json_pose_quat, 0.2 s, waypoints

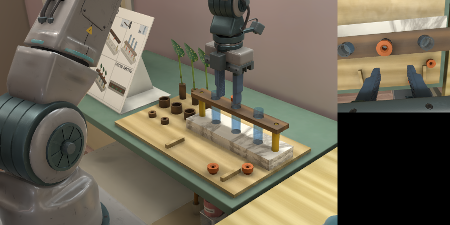R 581 133 160, 0 1 -100, -2 -100 -1, 43. Camera -136 -553 624, 55 70 -45, 77 -64 -7
{"arm": {"position": [0.581, 0.133, 0.160], "rotation": [0.003, -1.000, 0.008, -0.002], "gripper": 0.043}}

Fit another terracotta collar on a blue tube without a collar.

{"arm": {"position": [0.532, 0.115, 0.135], "rotation": [-0.002, -1.000, 0.008, -0.003], "gripper": 0.033}}
